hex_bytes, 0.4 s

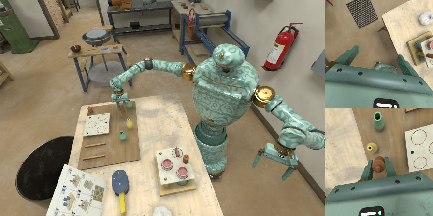R -322 902 879, 4 96 -26, -99 0 -16, 31. L 455 747 326, -18 94 -30, -88 -2 48, 110. Base. Camera 1828, -2 72 70, 100 3 0

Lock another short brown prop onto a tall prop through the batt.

8037FD7FF800800800CE980080080080080080000080281F9B5
